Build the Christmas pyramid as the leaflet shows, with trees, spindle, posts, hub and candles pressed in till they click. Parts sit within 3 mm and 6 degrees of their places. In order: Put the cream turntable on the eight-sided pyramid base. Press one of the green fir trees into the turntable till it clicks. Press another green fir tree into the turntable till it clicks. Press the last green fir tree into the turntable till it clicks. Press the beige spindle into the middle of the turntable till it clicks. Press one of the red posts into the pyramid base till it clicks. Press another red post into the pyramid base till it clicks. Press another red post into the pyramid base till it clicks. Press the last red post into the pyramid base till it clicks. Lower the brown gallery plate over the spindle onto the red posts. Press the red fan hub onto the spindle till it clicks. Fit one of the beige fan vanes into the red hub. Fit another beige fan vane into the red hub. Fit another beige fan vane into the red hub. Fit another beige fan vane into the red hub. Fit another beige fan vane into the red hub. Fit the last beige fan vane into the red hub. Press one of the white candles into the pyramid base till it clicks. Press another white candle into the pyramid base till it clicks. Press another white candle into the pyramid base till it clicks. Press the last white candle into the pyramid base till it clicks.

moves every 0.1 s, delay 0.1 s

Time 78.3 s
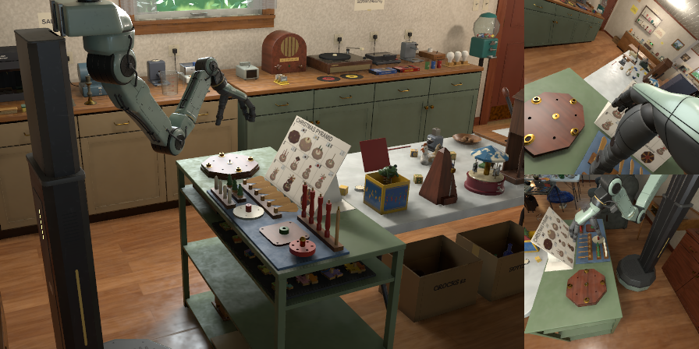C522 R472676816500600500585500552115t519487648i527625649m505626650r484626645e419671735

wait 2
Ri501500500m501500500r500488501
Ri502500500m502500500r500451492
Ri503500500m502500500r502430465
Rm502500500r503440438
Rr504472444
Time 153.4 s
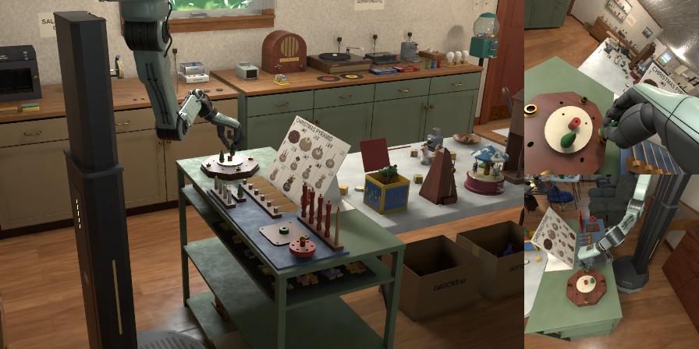C522 R468712840512599499595489528002t520547648i531565649m507571651r487552567e422660741

R495504547500484500500
R495513539500485500500
R497520530501488500500
R498520517501492500500
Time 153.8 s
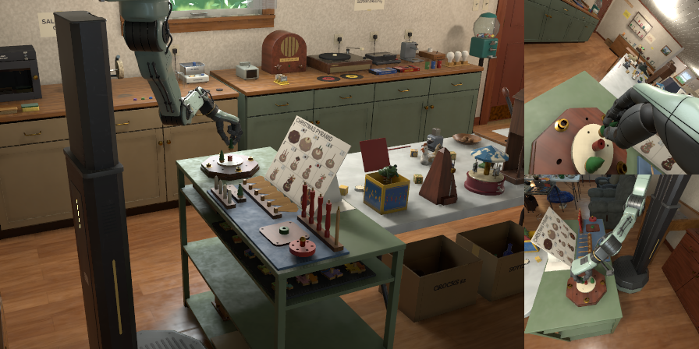C522 R465715859512599500587490548002t519547648i530565649m507571651r487552567e423651755

R499516506
R500509500
hold
hold
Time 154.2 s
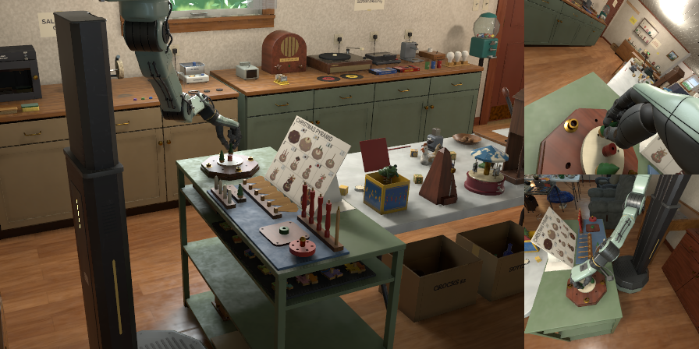C522 R465721862512599501585489552002t519547648i530565649m507571651r487552567e424647759

Rt499519492i498493497
hold
hold
R500501500
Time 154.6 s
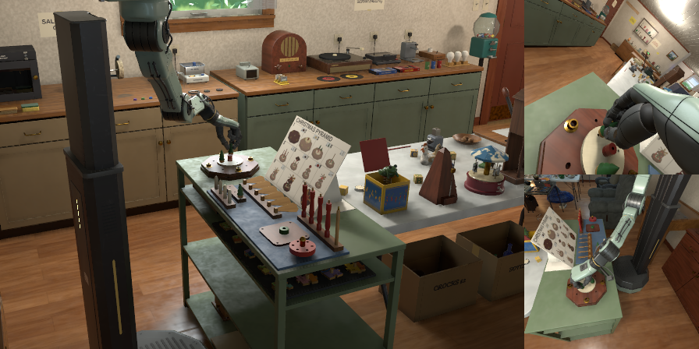C522 R465721862512599501585489552002t519546648i530565649m507571651r487552567e424648759

R500503501
R500504501
R500505500
R500506500
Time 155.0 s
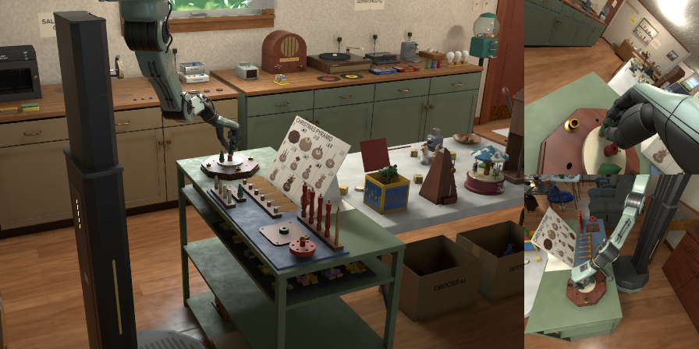C522 R465722863512599501585489552002t519546648i530565649m507571651r487552567e424647760

R500505500
R500504500
Rt499520493i499494498m500482490
hold
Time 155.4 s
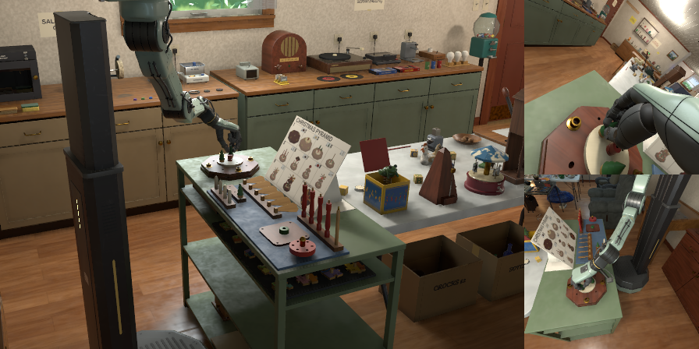C522 R465724863512599501585489552002t519546648i530565649m507571651r487552567e424646760

hold
hold
R500501500
R500503500499500499500
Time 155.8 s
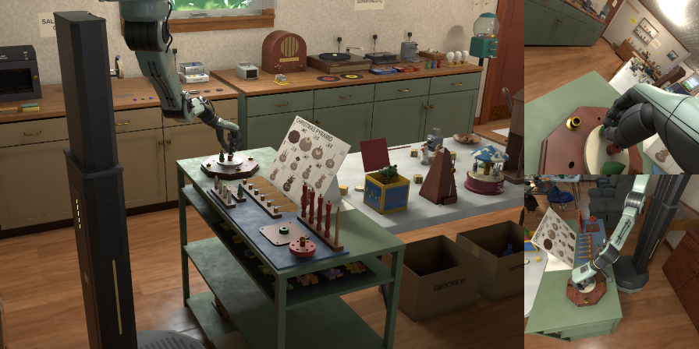C522 R465724863512599501585489552002t519546648i531565649m507571651r487552567e424646761

R499504500498500499500
R498505501498500499500t498520492m500481489
R498507500498500499500
R498509499498500500500t498519492m500482490
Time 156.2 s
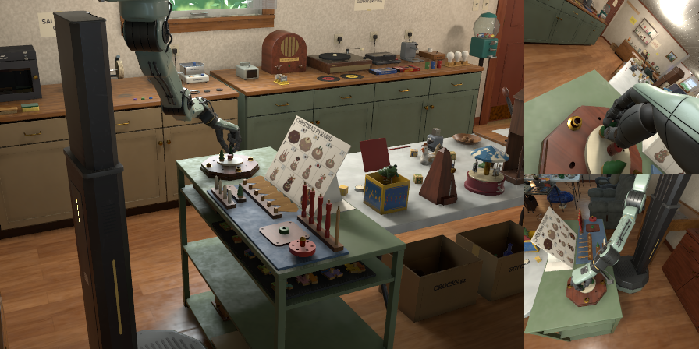C522 R465725863514599499584489552002t518547648i531565649m507572650r487552567e424644763

R498512499
R498514498
R498515498t504522491i498492497m500486494
R498516497
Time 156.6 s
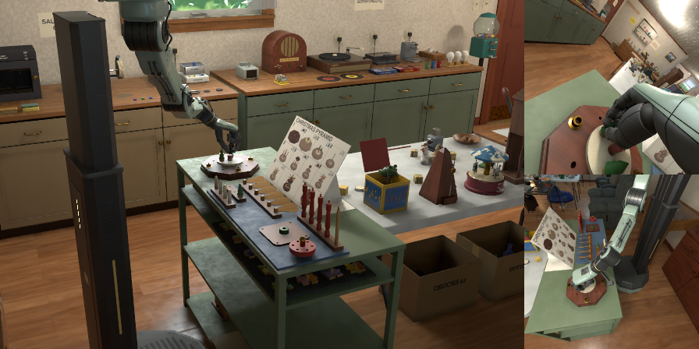C522 R464726863515599499584488552002t517547647i531564649m507573650r487552567e424641766

R499517497
R499517497
hold
R501503503500500500500
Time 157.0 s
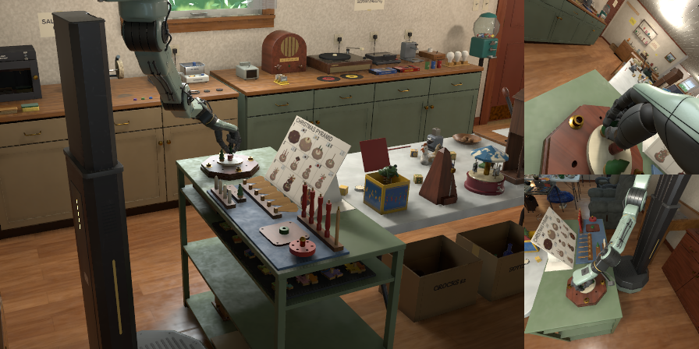C522 R464726863515599499584488552001t517549647i530563648m506574650r487552567e423640766

hold
hold
hold
hold
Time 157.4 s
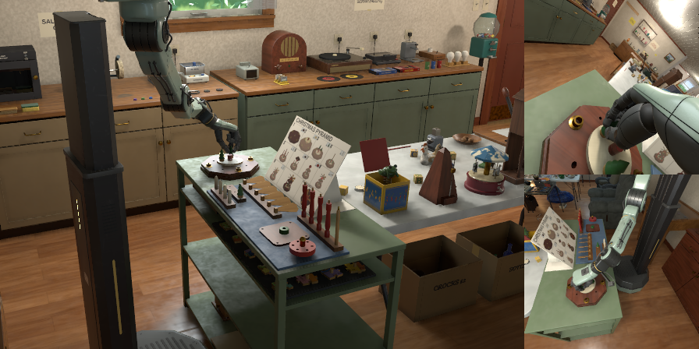C522 R464726864516599498584488552001t517548647i530562648m506573650r487552567e423641766

hold
hold
R500502503
R499501505t503516494i499495498m501488495
Rt501505498i500498499m500496498
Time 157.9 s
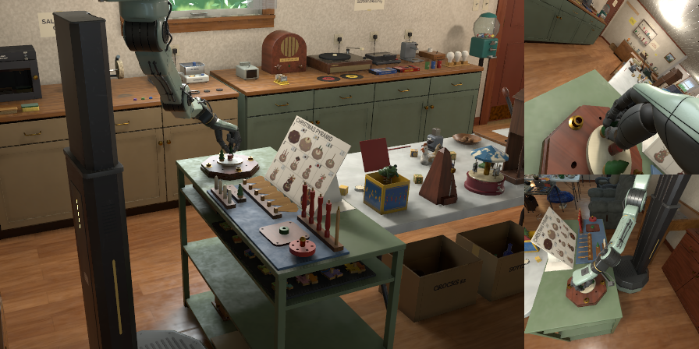C522 R464726864515599498584488552001t517548647i530562648m506573650r487552567e423641766

Rt500499500i500501500m500501500
hold
Rt501500500i500503501m500501500
hold
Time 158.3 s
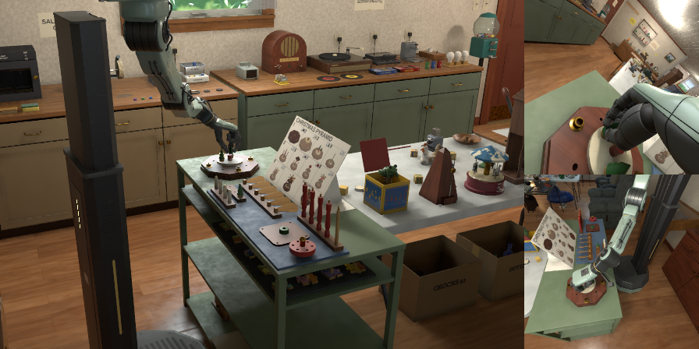C522 R464726865515599498584488552005t516544647i530563648m506576651r487552567e423640767

Rt501499499i500504500m500502499
Rt501493500i500510501m500505499r500498503
Rt502487501i501513501m501509499r500497507
Ri501512501m502506499r500497508
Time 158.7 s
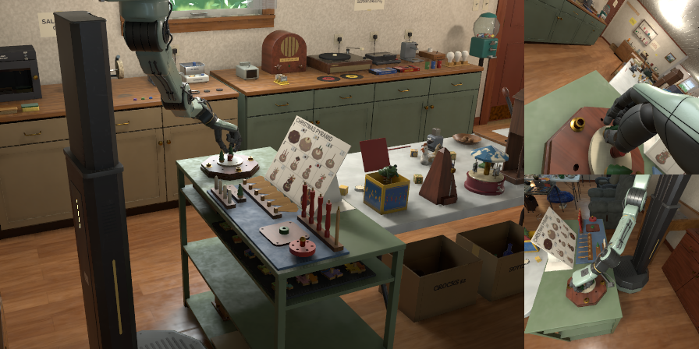C522 R464726865515599499584488552015t518541647i530570649m506579650r487551569e423640767

Rt501494501i500507501m502501500r500498508
Rm501497500
R500499500m500496500r500500503
R500493500r500500502
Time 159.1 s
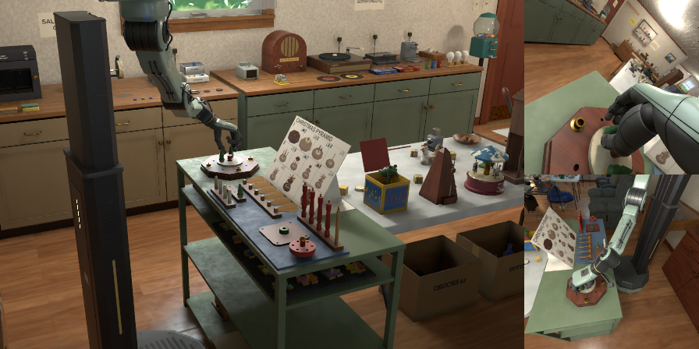C522 R464726865515599499584488552030t519532648i531579650m508583650r487548578e423640767

R500486500t501499500i500501500m500499500
R500481499
R501479498499499500500
R505482493499496501500
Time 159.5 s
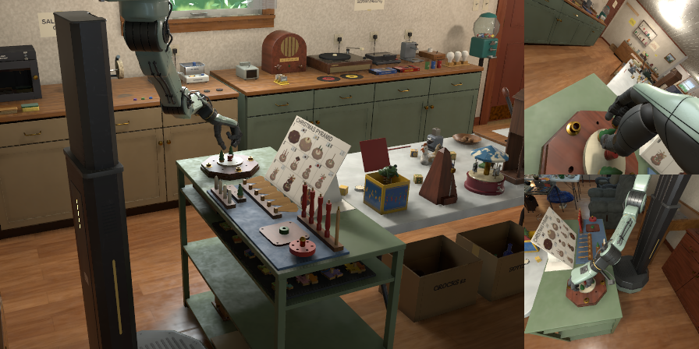C522 R464721865515599499584488552029t519532648i531580650m508580650r487548580e423643764

R510486487500493501500
R512488481500491501500
R513487477500489501500
R512487475500488501500
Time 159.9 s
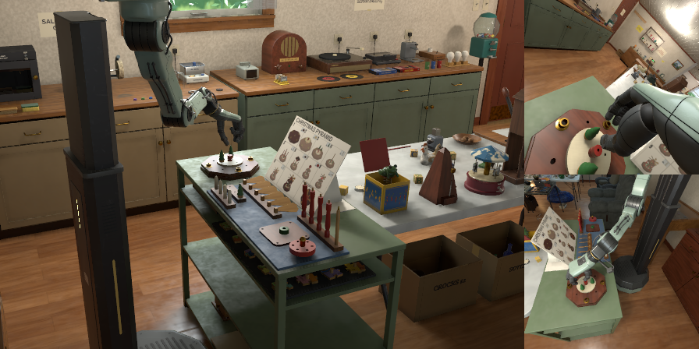C522 R468713859514599500578489562030t520531648i531581650m508580650r487548580e425652754

R511487471500487500500
R511487466500486501500
R510488460500484501500
R508489454500482501500
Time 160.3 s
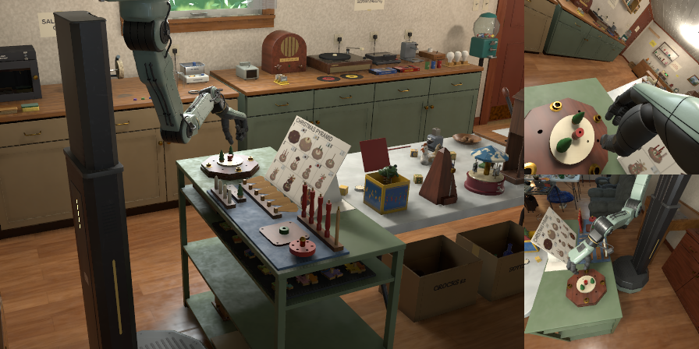C522 R473707845513599503563490577030t520531648i531581650m508580650r487548580e427662737

R506492449500481502500
R504496447500481502500
R502501445500481502500
R502505445500481502500
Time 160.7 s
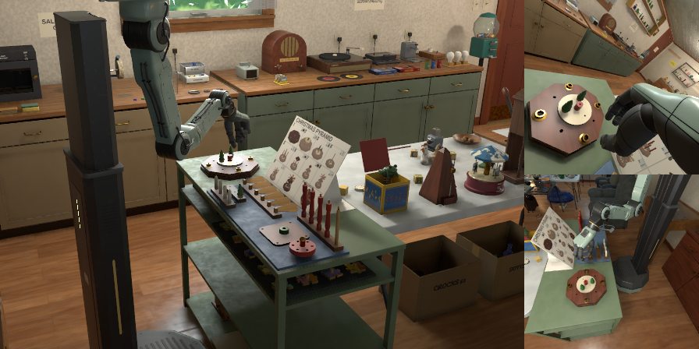C522 R475703823510599507539489592030t520531648i531581650m508580650r487548580e426669717

R502508445500482502500
R502511445500482502500
R503514445500482502500
R504516446500482502500
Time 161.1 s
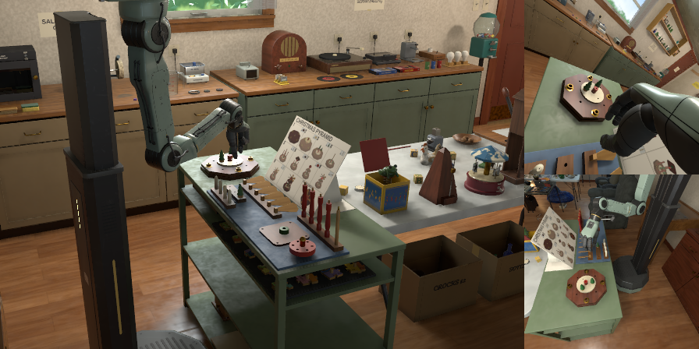C522 R476707799506599511512489599030t520531648i531581650m508580650r487548580e421672700

R506518447500482502500
R507520448499482502500
R507521452499483502500
R508518460499486502500
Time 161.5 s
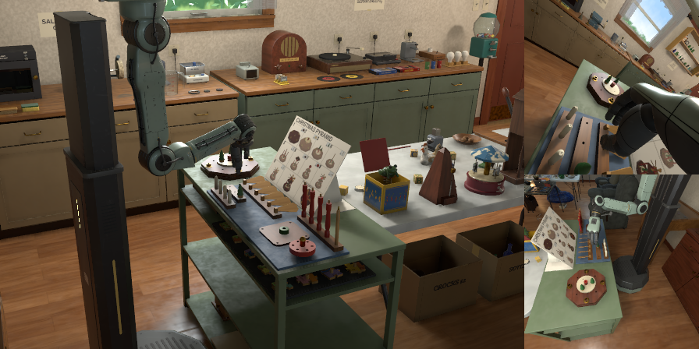C522 R479714777501599513485487598030t520531648i531581650m508580650r487548580e417673693

R507515472498490502500
R504512485498495501500
R501508494498498501500
R500504498
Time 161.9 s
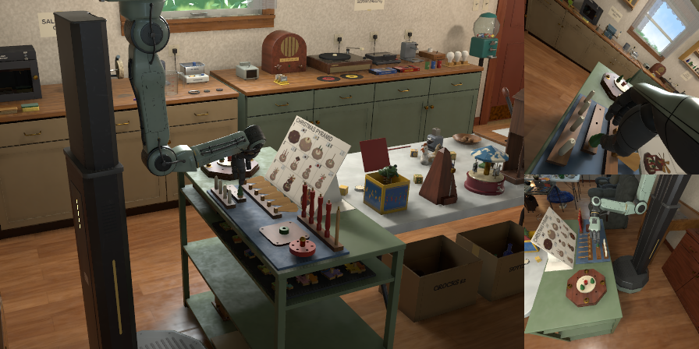C522 R481720766498599513473487595030t520531648i531581650m508580650r487548580e418673694

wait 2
R501500500500500500500
hold
R500500500
hold
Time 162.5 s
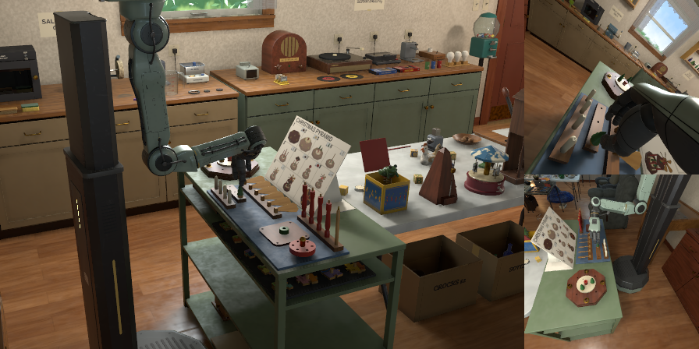C522 R481720766497599512473488595030t520531648i531581650m508580650r487548580e419673694

hold
R501502498
R502506496499500500500
R501512497
R501517499t500501500i500498500m500499500
R500517500t500505500i500495500m500496500
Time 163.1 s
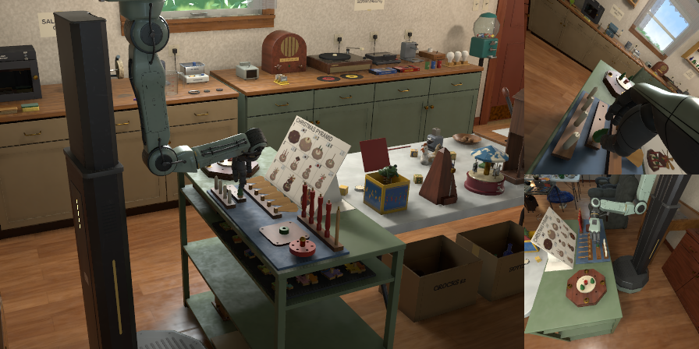C522 R482723765497599511473489596030t520531648i531581650m508580650r487548580e419673694

R500512500i500495500
R500506500i500494500m500495500
Rt500504500i500494500m500495500
Ri500494500
